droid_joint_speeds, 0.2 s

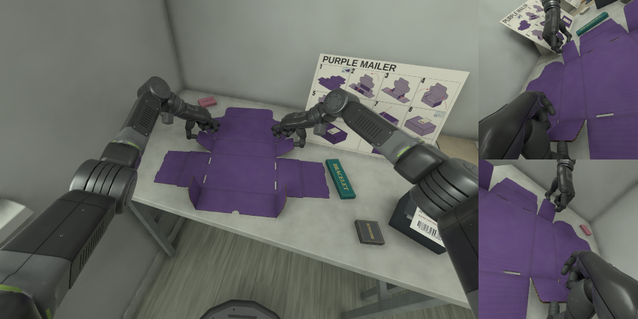R joints 75 27 -70 55 97 -57 -45, 644 -131 44, 4 6 -100, 47 88 7, 30, tips 15 15 107, 16 78 107, 6 44 74, -10 40 66, -21 39 60. L joints 67 11 -19 39 59 -81 -65, 661 161 47, 3 -6 -100, -37 93 -7, 30, tips 16 -16 107, 16 -78 107, 6 -44 74, -10 -40 66, -21 -39 59. Torso joints 257. Base. Head 3 44. Camera 111 4 544, 67 4 -75, 5 -100 0

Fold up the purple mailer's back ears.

[0.08, -0.09, -0.02, 0.05, -0.08, -0.01, 0.20, 0.69, 0.000, 0.000, 0.000, 0.000, 0.000, 0.000, 0.000, 0.000, 0.000, 0.000, 0.000, 0.000, 0.000, 0.000, 0.000, 0.01, -0.08, -0.04, 0.16, -0.05, -0.03, 0.21, 0.70, 0.000, 0.000, 0.000, 0.000, 0.000, 0.000, 0.000, 0.000, 0.000, 0.000, 0.000, 0.000, 0.000, 0.000, 0.000, 0.000, 0.000, 0.000, 0.00, 0.00, 0.00]
